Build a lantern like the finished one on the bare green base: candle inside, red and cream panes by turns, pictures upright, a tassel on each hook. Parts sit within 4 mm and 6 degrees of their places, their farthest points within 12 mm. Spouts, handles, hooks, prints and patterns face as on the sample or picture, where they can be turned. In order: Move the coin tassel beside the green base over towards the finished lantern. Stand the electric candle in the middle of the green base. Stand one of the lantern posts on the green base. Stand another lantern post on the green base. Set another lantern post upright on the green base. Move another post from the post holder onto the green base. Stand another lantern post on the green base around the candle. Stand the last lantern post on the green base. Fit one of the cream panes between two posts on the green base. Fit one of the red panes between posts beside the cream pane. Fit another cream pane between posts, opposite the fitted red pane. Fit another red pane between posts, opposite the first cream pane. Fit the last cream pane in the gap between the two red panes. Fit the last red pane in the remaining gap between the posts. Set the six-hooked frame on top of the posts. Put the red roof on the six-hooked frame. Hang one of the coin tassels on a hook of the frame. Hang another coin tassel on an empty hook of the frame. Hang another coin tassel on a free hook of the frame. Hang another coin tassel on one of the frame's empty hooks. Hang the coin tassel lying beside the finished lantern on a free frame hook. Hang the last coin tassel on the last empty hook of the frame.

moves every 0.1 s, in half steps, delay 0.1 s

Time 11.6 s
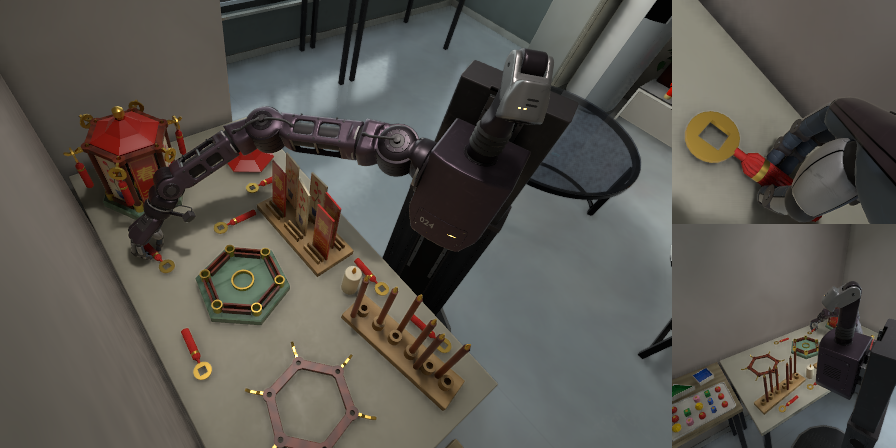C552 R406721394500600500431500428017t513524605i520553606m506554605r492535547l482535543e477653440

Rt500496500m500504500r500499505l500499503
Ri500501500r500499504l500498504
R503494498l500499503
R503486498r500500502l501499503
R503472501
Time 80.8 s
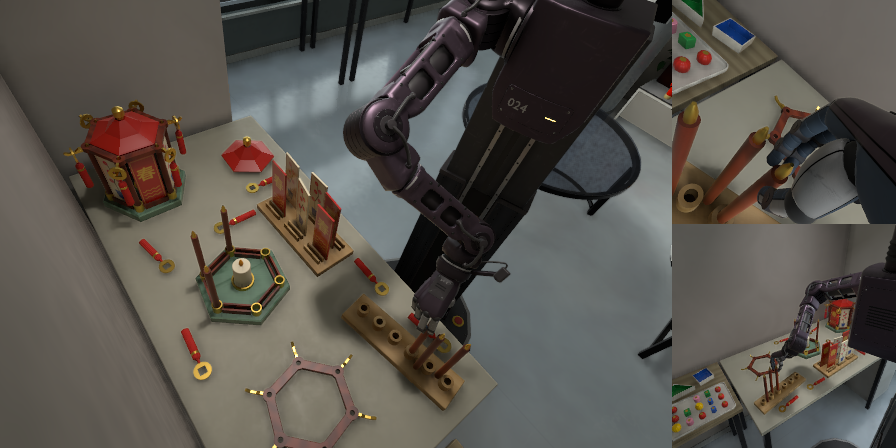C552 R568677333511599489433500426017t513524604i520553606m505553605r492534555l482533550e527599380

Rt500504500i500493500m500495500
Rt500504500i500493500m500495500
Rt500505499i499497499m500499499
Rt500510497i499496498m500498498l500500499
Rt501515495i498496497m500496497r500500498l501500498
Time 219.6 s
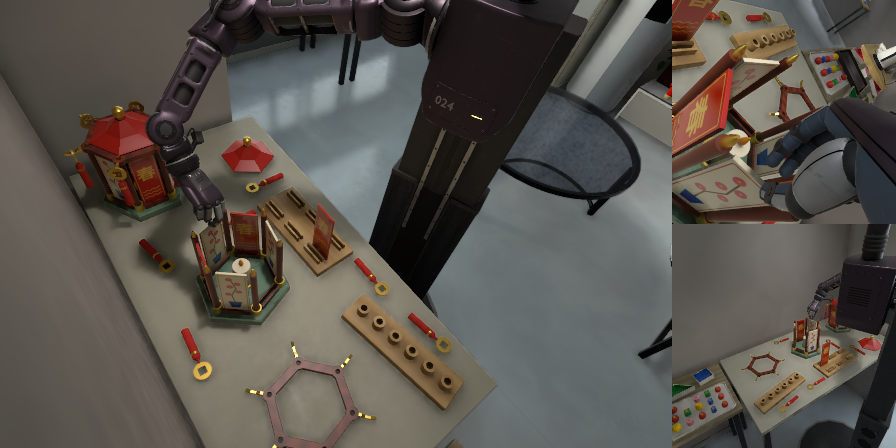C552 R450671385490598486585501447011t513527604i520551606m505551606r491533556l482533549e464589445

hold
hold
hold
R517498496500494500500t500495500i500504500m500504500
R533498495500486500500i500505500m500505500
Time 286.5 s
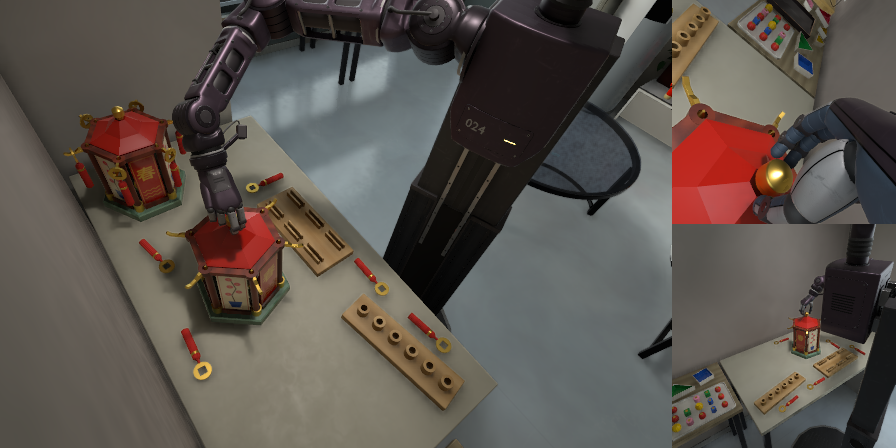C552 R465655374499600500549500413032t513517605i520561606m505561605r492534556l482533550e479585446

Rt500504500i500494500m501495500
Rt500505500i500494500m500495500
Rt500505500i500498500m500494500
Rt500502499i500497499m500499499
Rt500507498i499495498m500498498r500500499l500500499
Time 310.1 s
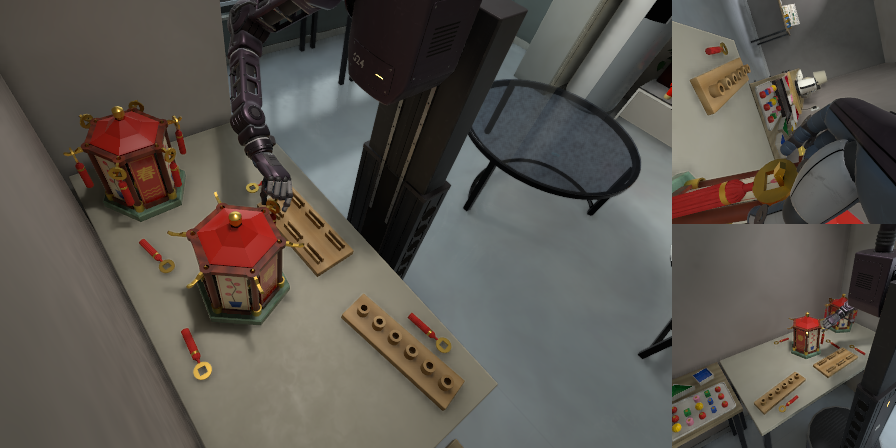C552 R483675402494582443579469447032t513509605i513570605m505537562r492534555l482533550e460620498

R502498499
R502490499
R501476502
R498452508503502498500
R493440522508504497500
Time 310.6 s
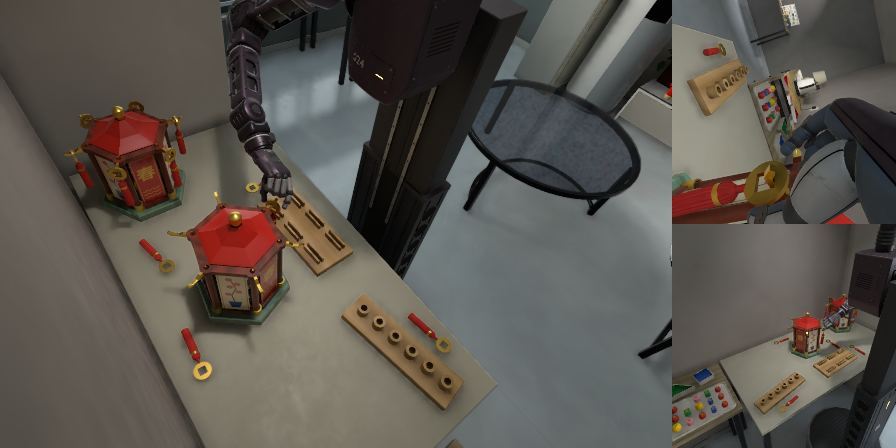C552 R483672403494582443579469447032t513509605i513570605m505537562r492534555l482533550e460619499

R482468546517506496500
R474508568523508494500
R470544578525510495500
R470560578525510495500
R471568575525510495500
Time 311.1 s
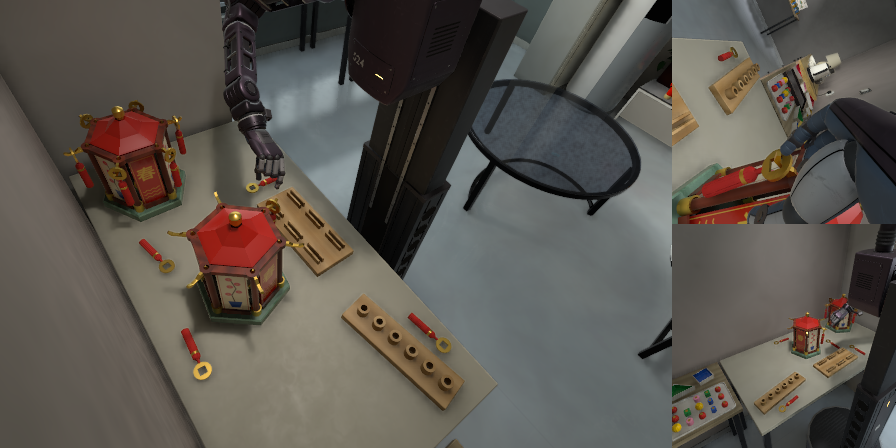C552 R477672418494590457574475437032t513509605i513570605m505537562r492534555l482533550e458608507

R470570573525510495500
R470570573525510495500
R470568573525510495500
R470570573525510495500
R471570572525510495500e504506499
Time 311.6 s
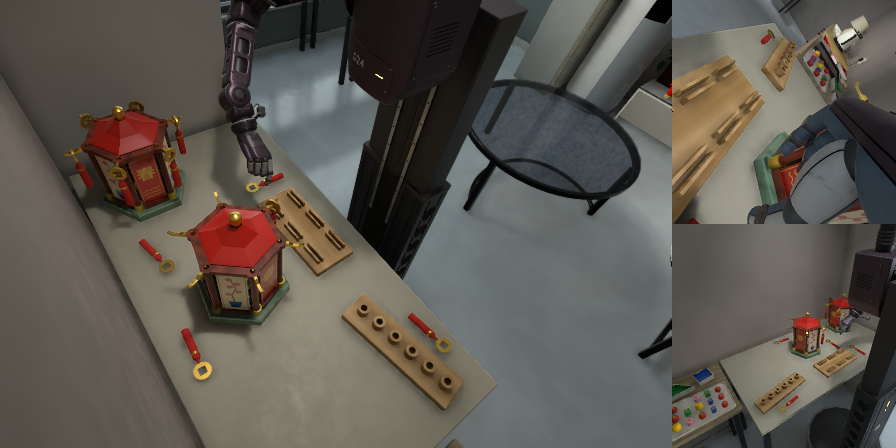C552 R470689437496597478567486427032t513509605i513570605m505537562r492534555l482533550e461607512

R471570572525510495500e502510496
R470570571525510495500
R477568559521508495500
R482568546515506497500
R490554524509502499500
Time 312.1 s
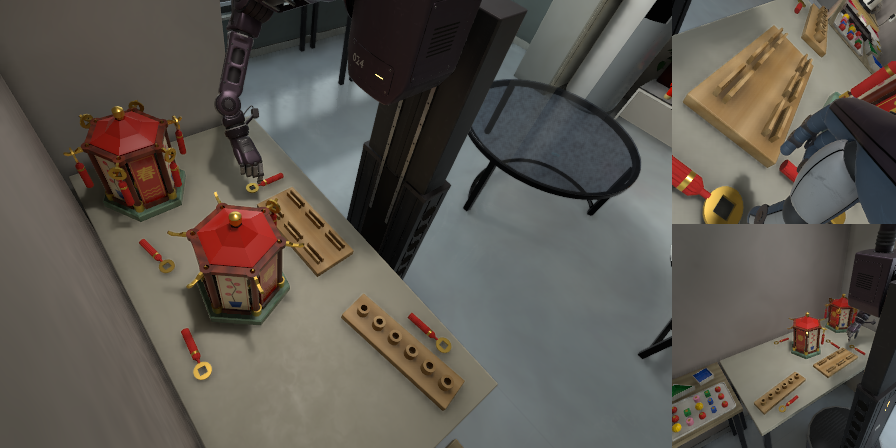C552 R463707455500600497560498420032t513509605i513570605m505537562r492534555l482533550e462611511

R497538509
R500518500
hold
hold
hold
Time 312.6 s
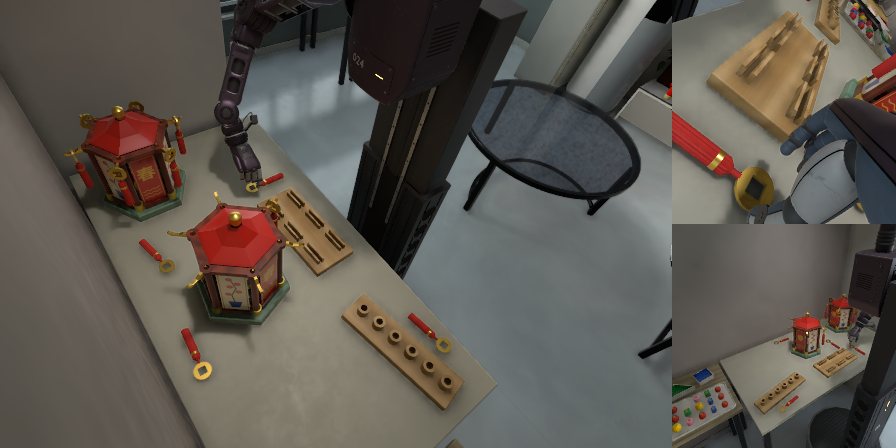C552 R462714457500600500560500420032t513509605i513570605m505537562r492534555l482533550e464616508

hold
hold
hold
R499498498
hold
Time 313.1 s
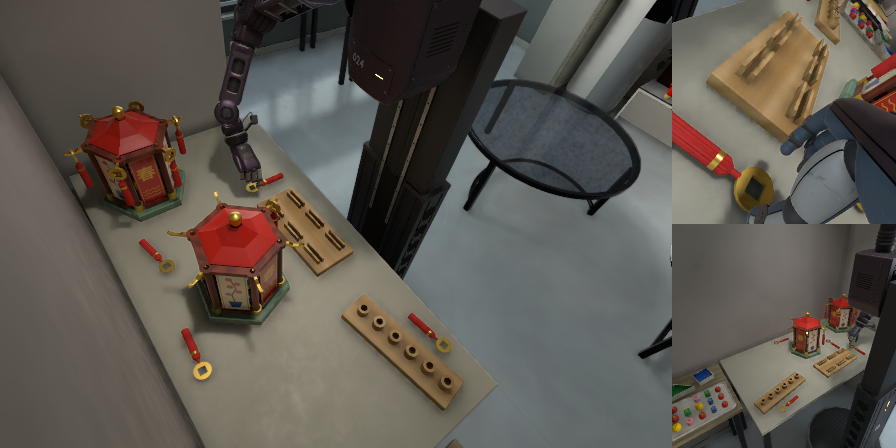C552 R462714457500600500560500420032t513509605i513570605m505537562r492534555l482533550e464616508

hold
hold
R501508497
R501518497
R501530497
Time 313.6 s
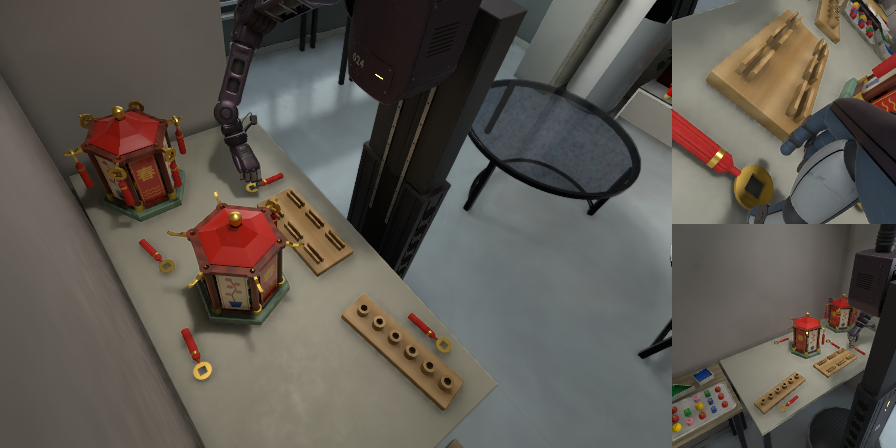C552 R462714457500600500560500420032t513509605i513570605m505537562r492534555l482533550e464617508

R501536497
R501534497
R501524497
hold
R502504499
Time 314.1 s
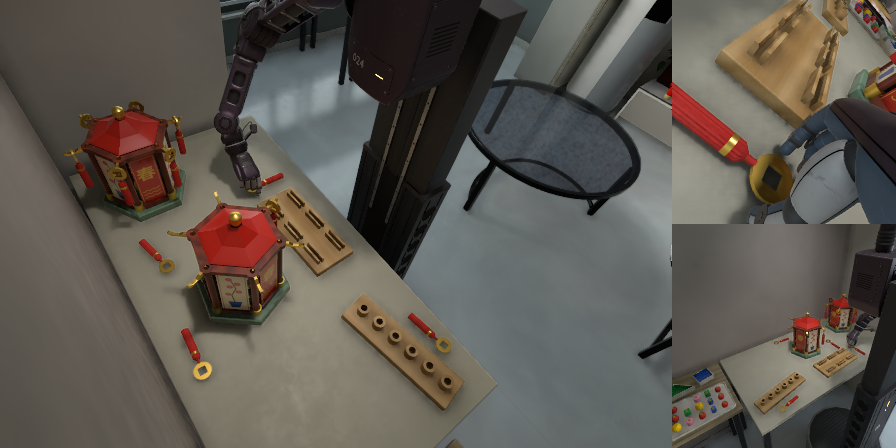C552 R462721457500600500560500420032t513509605i513570605m505537562r492534555l482533550e467623503

hold
Rt500504499i500495500
hold
Rt500504500i500495500
Rt500504500i500495500
Rt500504500
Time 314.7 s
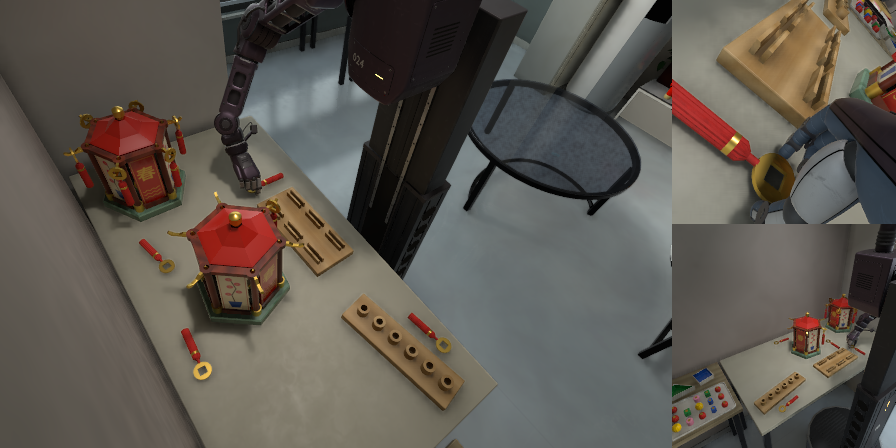C552 R462722457500600500560500420026t513512604i513565605m505537562r492534555l482533550e467623503

Rt500504500i500496500
Rt500501500i500499500
Rm500500499r500500499
R499494498l500500499
R499484498
R501470497i500498500r500500499
R502460499m500500499
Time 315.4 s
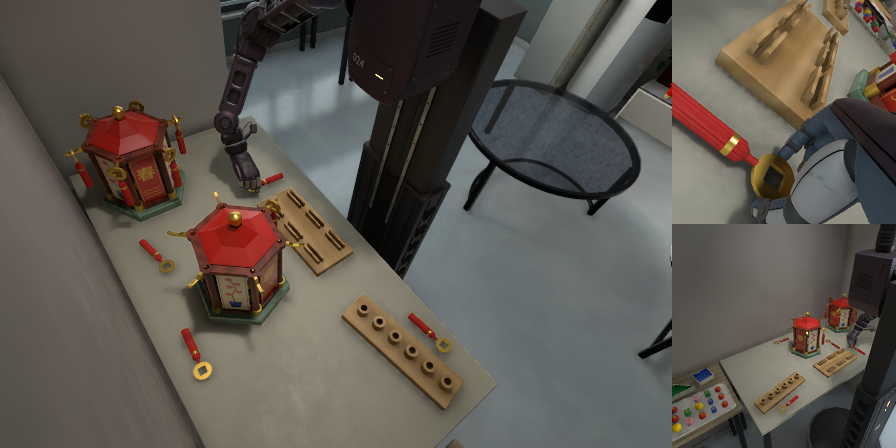C552 R461721457500600500560500420023t513514604i513563605m505537561r492534555l482533549e467622504

R502456499e483462521
R502456499
R502454499t500502500
R502454499
R502454499
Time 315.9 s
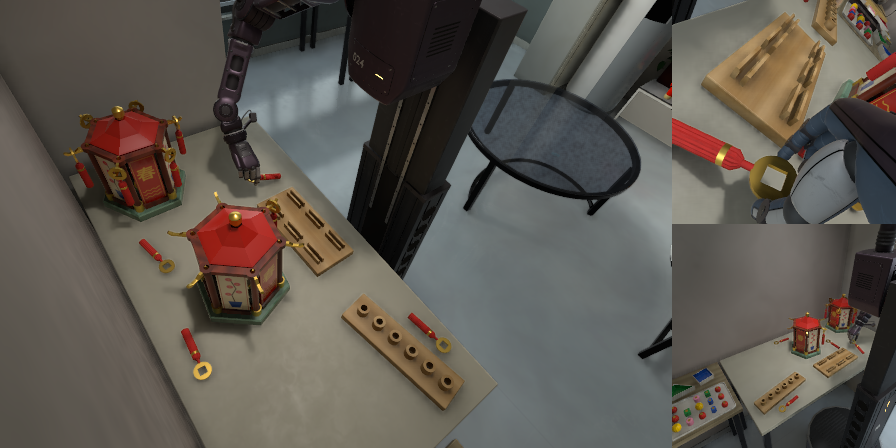C552 R462710457500600500560500420023t513514604i513563605m505537561r492534554l482533549e463614509

R501454497
R501454497
R502454499
R502456499
R501454497
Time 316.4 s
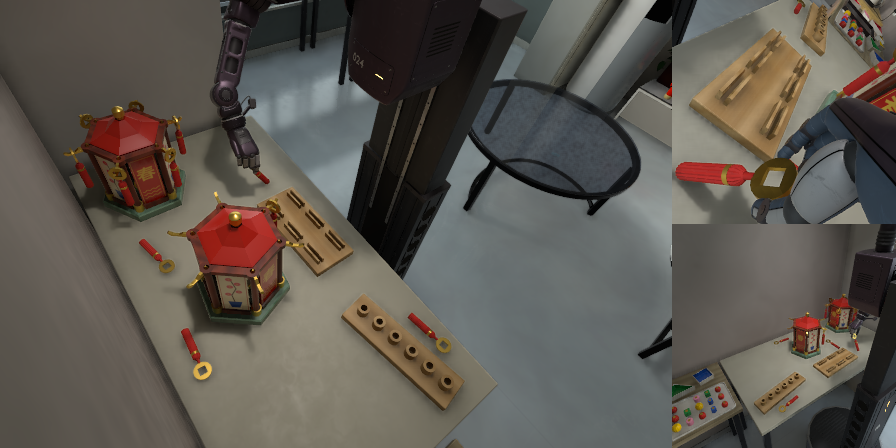C552 R462699457500600500560500420023t513514605i513563605m505537561r492534554l482533549e461605514

R501458497
R502464499
R502476499
hold
R501496497
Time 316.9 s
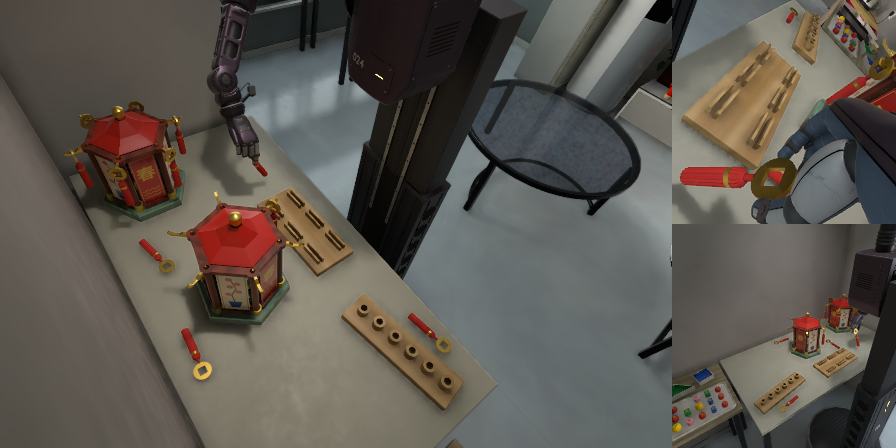C552 R462690457500600500560500420023t513514605i513563605m505537561r492534554l482533549e460598517

hold
hold
R493496490499504503500t500503500i500497500
R483492478499508506500m500500499r500500499l500500499
R465484456498512508500t500504499i500495499r500500498
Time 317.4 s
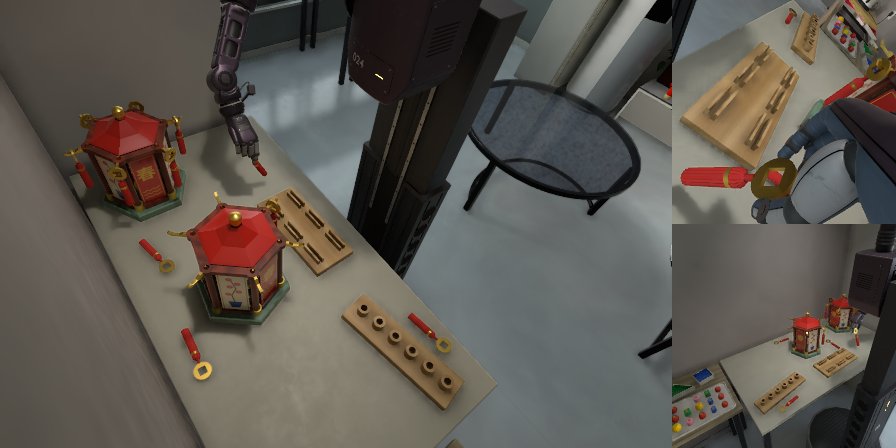C552 R461689456500600500559500419023t513514605i513563605m505537561r492534554l482533549e460598517

R451478434496516512500t500505499m500500498
R441472416494520516500l500500499e478508471
R440470408493524519500
R441468402493526519500
R446468401493526519500
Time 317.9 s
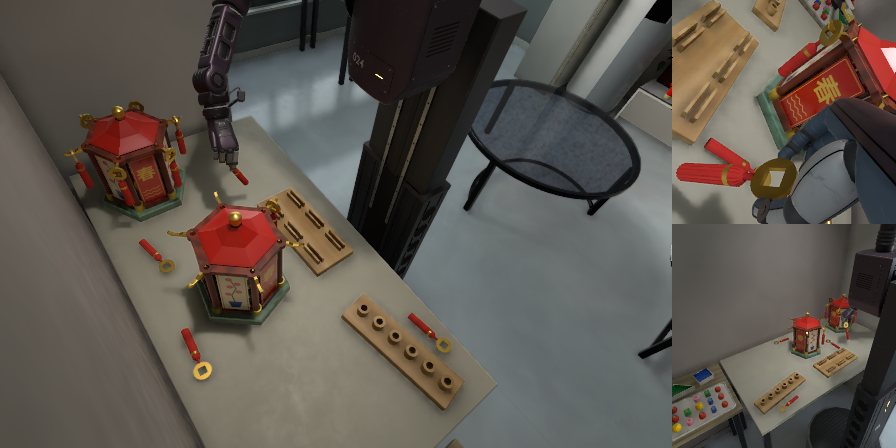C552 R448684440488599497547503412022t513515604i512562605m505537558r492534552l482533547e456600511

R451468398493526519500
R455468398493526519500
R459468393493526519500
R465468394495524521500
R470468390495526521500
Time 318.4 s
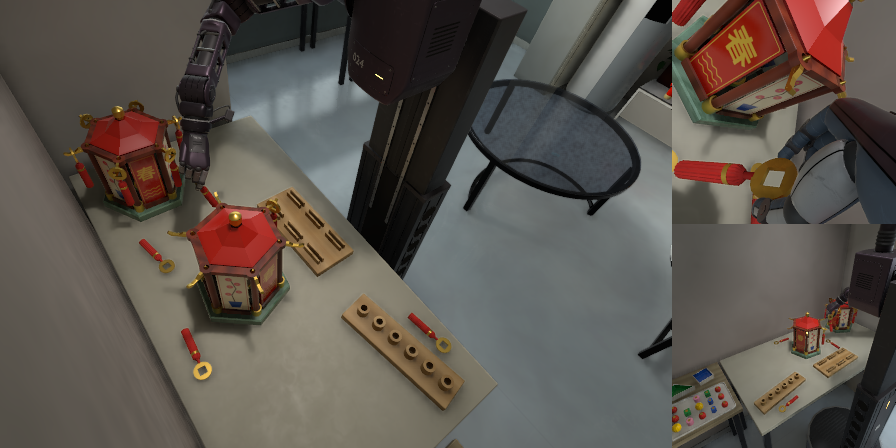C552 R435676415472596496526504403022t513515604i512562605m505537558r492534552l482533547e452608499

R474468390493526519500
R480470388493526519500
R486472389493524519500
R491484400495520518500
R495500417496518515500
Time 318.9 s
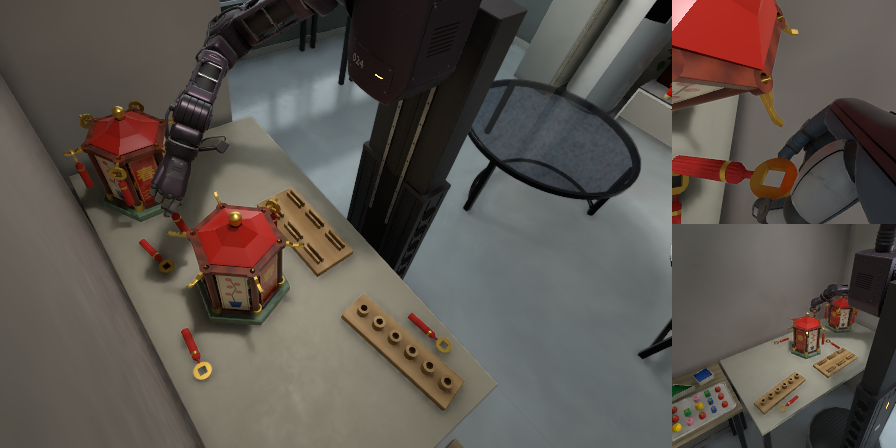C552 R428669391458591499506501400022t513515604i512562605m505537558r492534552l482533547e452620477

R500518450
R503526479501504504500
R503520498
R504510499
hold
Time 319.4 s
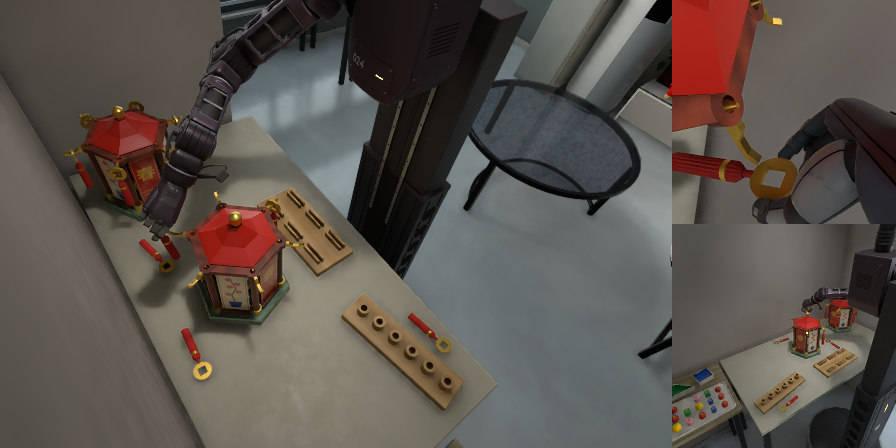C552 R426671376451587502496499400022t513515604i512562605m505537558r492534552l482533547e456626465

hold
hold
hold
hold
R504498502
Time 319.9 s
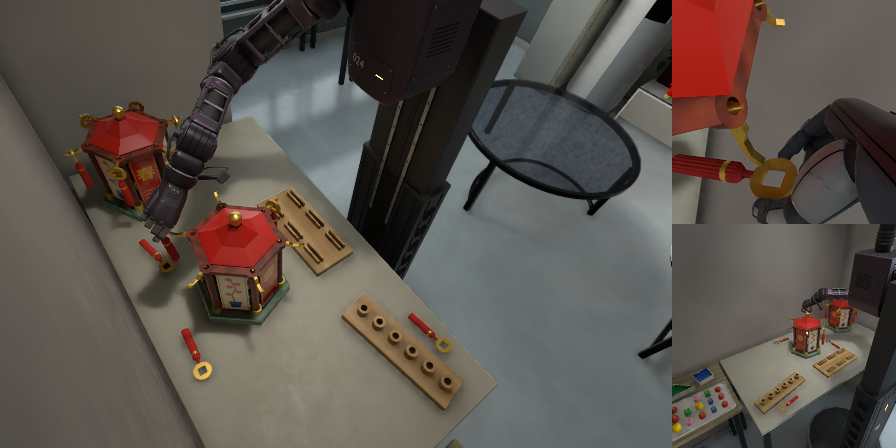C552 R427671376451587502496499400022t513515604i512562605m505537558r492534552l482533547e456626464

hold
hold
hold
R506500498498500508500
R513502498500500517500
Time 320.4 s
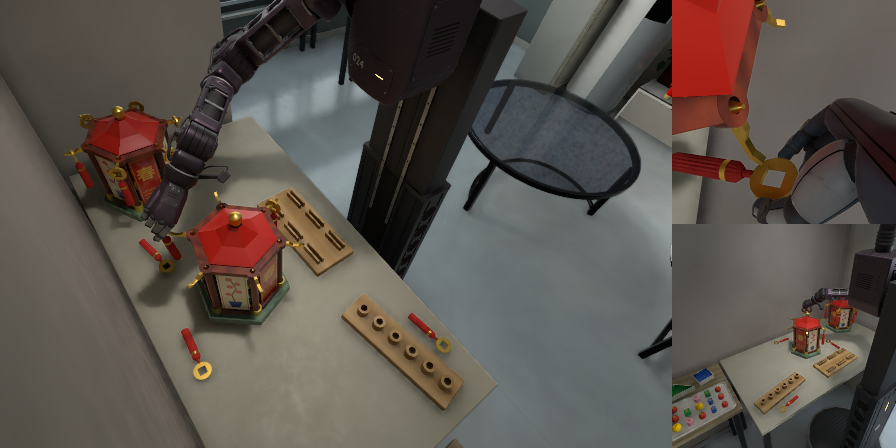C552 R427671377451587502496500400022t513515604i512562605m505537558r492534552l482533547e456626465

R519504497500500522500
R524504496501500519500
R525504498501500512500
R523506499
R523506499
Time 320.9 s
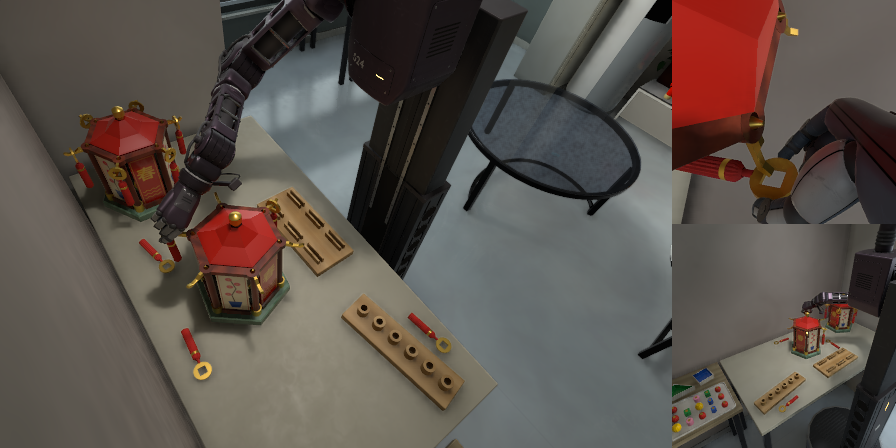C552 R430672376439580502496499400022t513515604i512562605m505537558r492534552l482533547e460630465

R521508498
R519510499
R514510500
R509506499
hold
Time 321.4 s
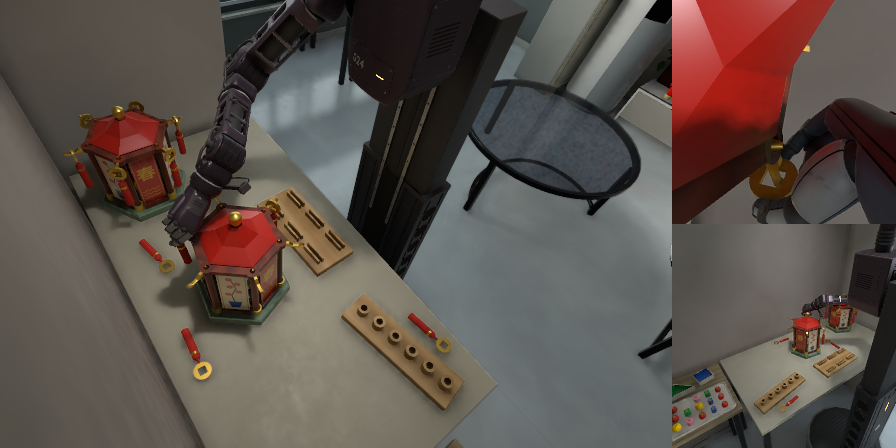C552 R434674376439579502496499400022t513515604i512562605m505537558r492534552l482533547e462632465

R503500498
hold
hold
R502500499t500502500i501498500
R502502499t499500500i500499500
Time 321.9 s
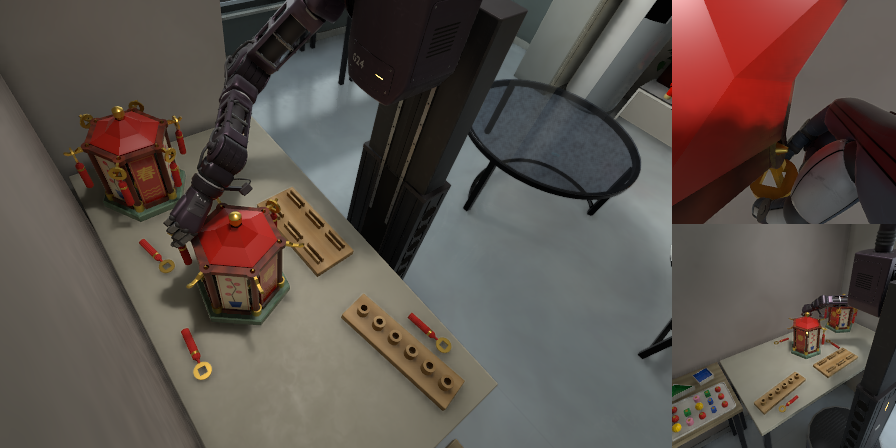C552 R435674376439579502496499400022t513515604i512562605m505537558r492534552l482533547e463632465

Rt500498500i500502500
Rt500496500i499504500
Rt501494500i500507500m500500501r500500501l500500501
Rt500496500m500500502r500500502
Rm500500503
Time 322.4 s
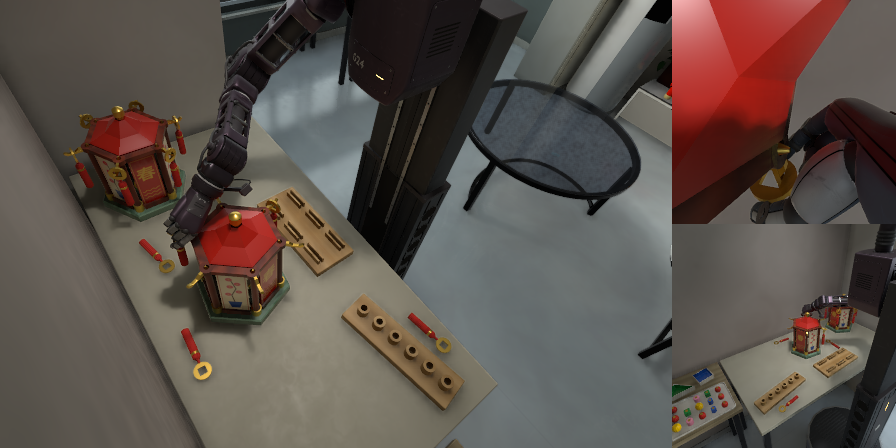C552 R435675376439579502496499400028t512511604i512566605m505536558r492534552l482533547e463633465

Rm500500503r500500502l500500501
hold
Rl501500501
Rr500500501
Rl501500501
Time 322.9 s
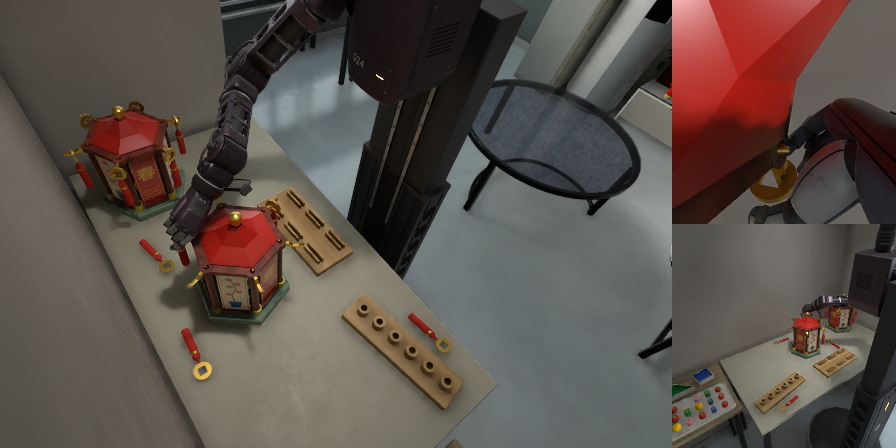C552 R435675376439579502496499400032t512509604i513570605m505536562r492534555l482533549e463633465

hold
hold
hold
hold
hold
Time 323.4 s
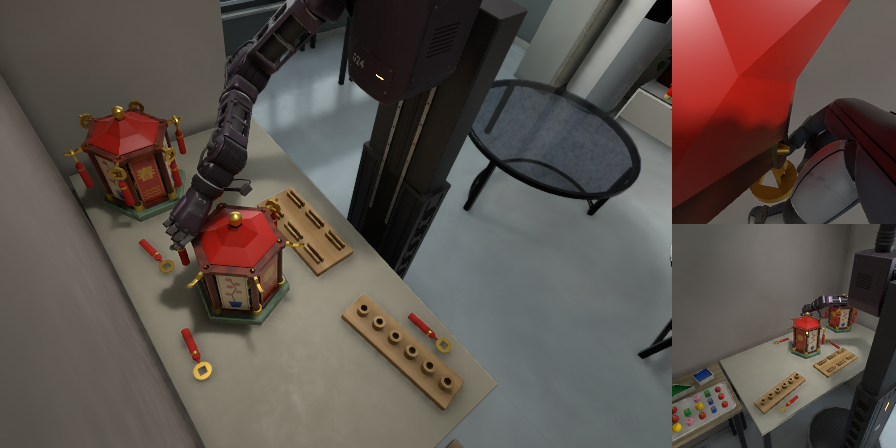C552 R435675376439579502496499400032t512509604i513570605m505536562r492534556l482533550e463633465

hold
hold
hold
hold
R503488501
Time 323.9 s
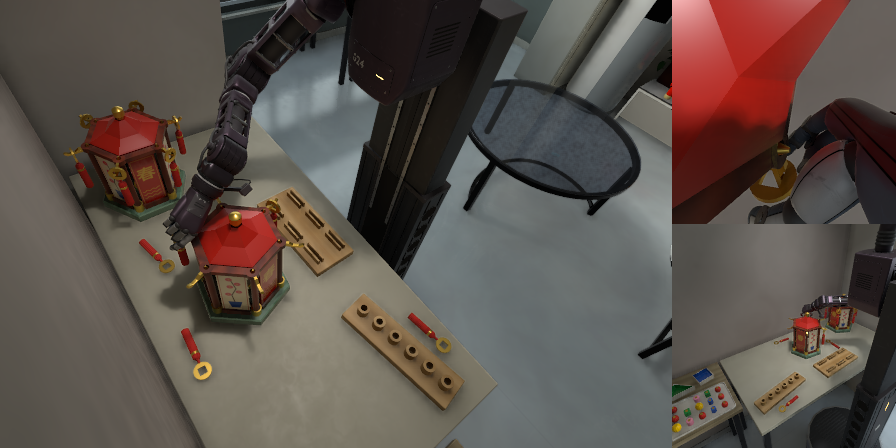C552 R435675376439579502496499400032t512509604i513570605m505536562r492534556l482533550e463633465

R501474502
R497450509501498497500
R493436522500498493500
R485444549499494481500
R480470571502492470500
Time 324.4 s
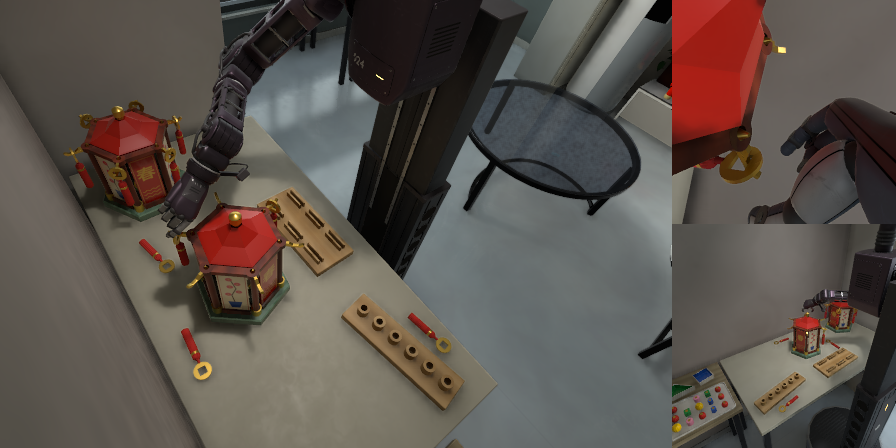C552 R434665379442582501497499400032t512509604i513570605m505536562r492534556l482533550e459629467

R483500586503492464500
R491524588503492464500
R505536586503492464500
R516540581503492462500
R526548579503490462500
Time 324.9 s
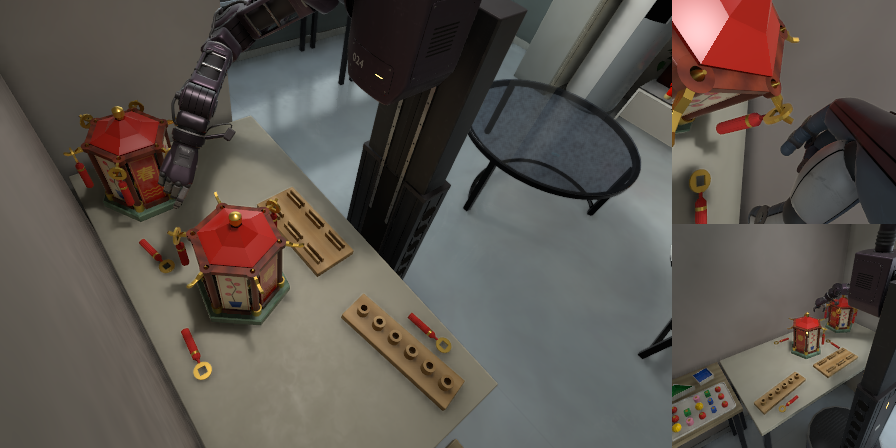C552 R432667398465594499504500400032t512509604i513570605m505536562r492534556l482533550e453619487

R535558573503492464500
R540568563502492470500
R540574548502494474500
R532580534502496482500
R526584521501498487500
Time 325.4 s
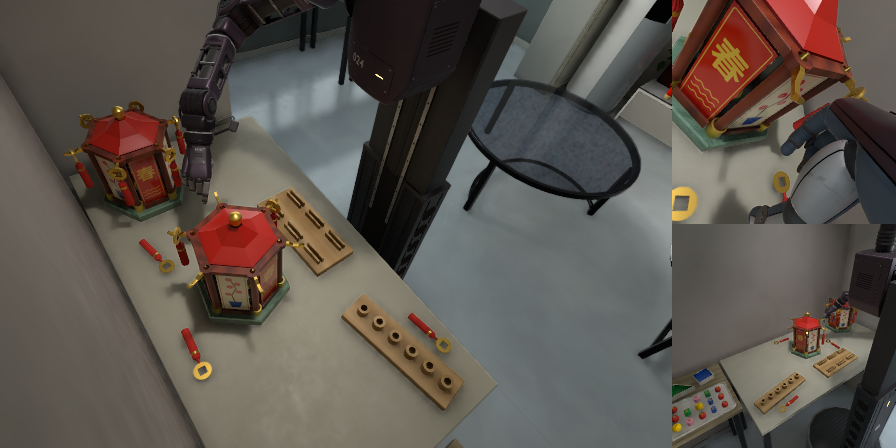C552 R442684416494600499511500401032t512509604i513570605m505536562r492534556l482533550e455614497

R518586512500498493500
R512588507
R506586501502500499500
R503580501
R502560499500500500500
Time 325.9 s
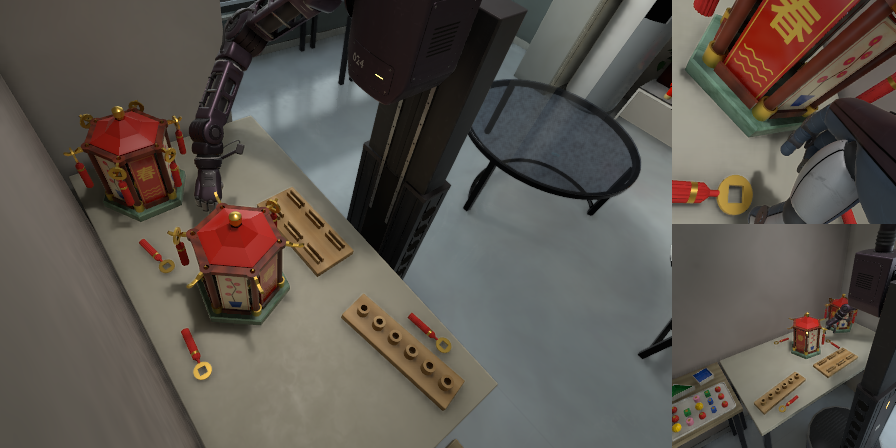C552 R445706418500600499512500401032t512509604i513570605m505536562r492534556l482533550e460623492

R502538499e509518477
R502518499
hold
hold
hold
hold
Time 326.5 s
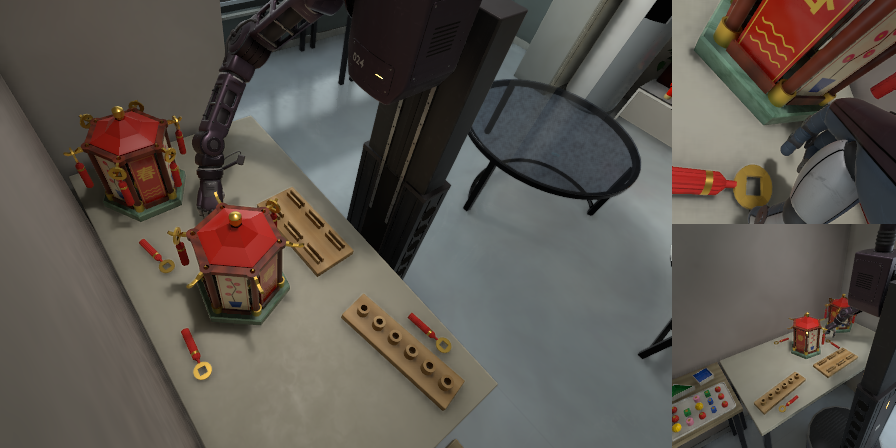C552 R445713418500600499512499401032t512509604i513570605m505536562r492534556l482533550e462627487

hold
R501498497
hold
R501500497
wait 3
R502506499
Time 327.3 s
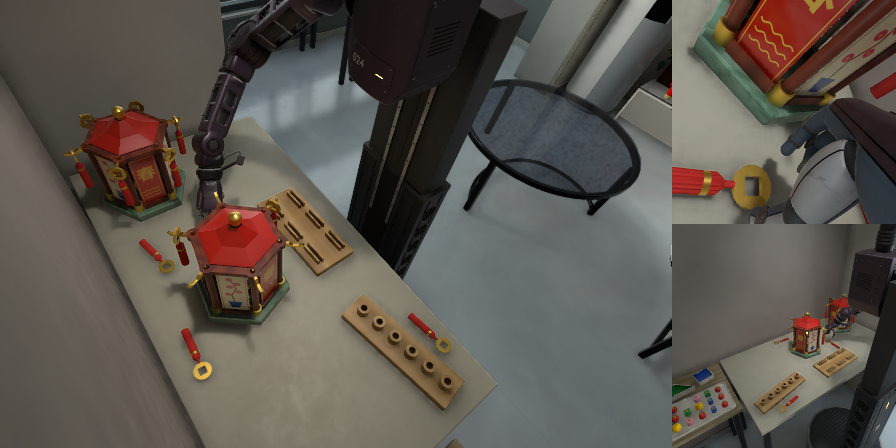C552 R445713418500600499512499401032t512509604i513570605m505536562r492534556l482533550e462628487

R502516499
R503530498
R503538498503498501500
R503534498
R502524499
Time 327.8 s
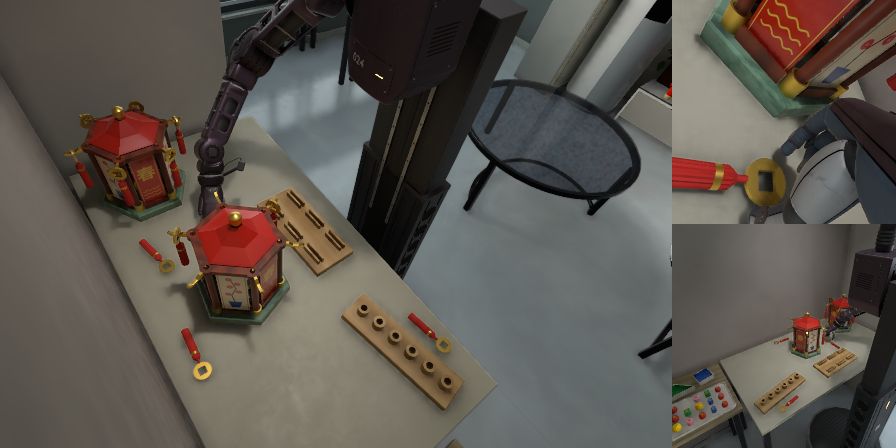C552 R445720418500600500513500401032t512509604i513570605m505536562r492534556l482533550e464631483

R502512499500500500500
hold
hold
Rt500505500i500495500
hold
Rt500505500i500495500
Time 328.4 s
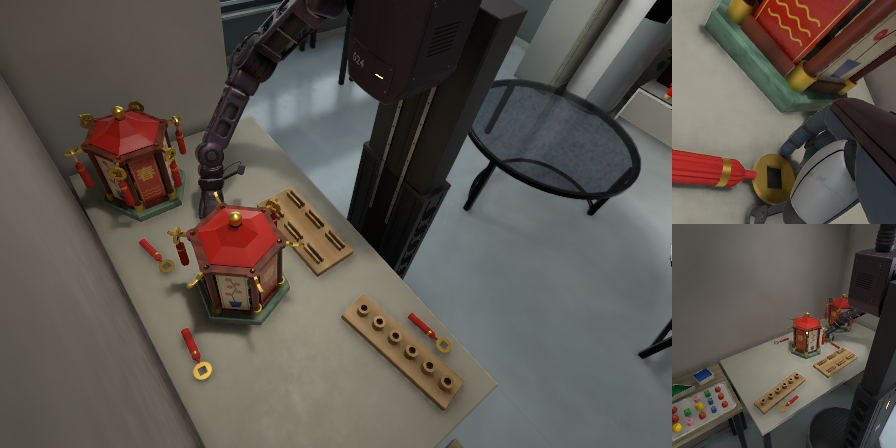C552 R445722418500600500513500401032t512509604i513570605m505536562r492534556l482533550e466633481

Rt500504500i500495500
Rt500504500i500495500
Rt500504500i500495500
R502498499t500501500i500499500r500500499
R502490499m500500499
R502478499l500500499
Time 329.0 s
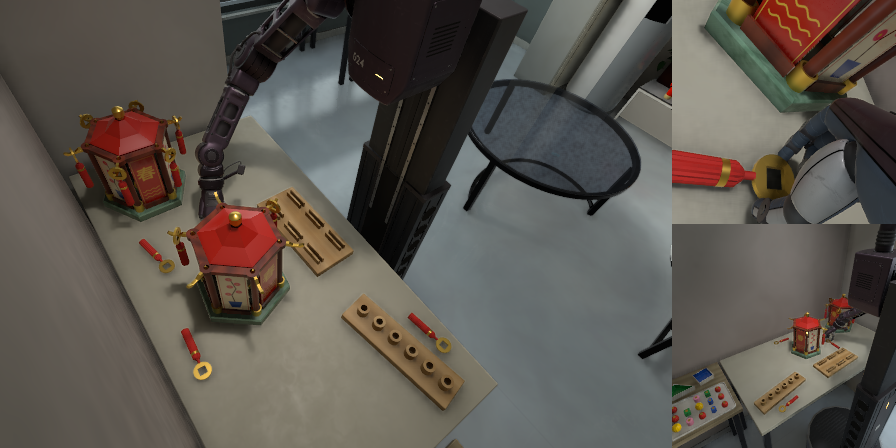C552 R445722418500600500513500401023t512514605i513563606m505536562r492534555l482533550e466633481

R500464500r500500499
R502458499
R502454499t500502500i500497500
R502454499
R502454499
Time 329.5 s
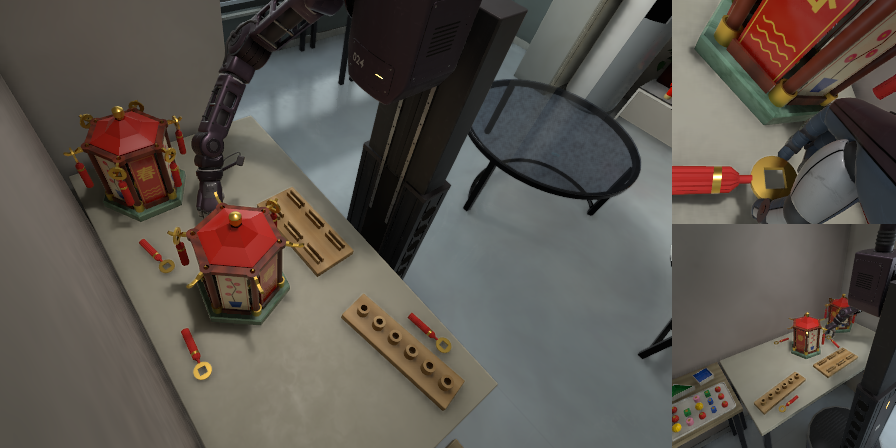C552 R445713418500600500513500401023t512514605i513563606m505536561r492534554l482533549e462628486

R502454499e478470522
R502454499
R502454499
R502454499
R502452499
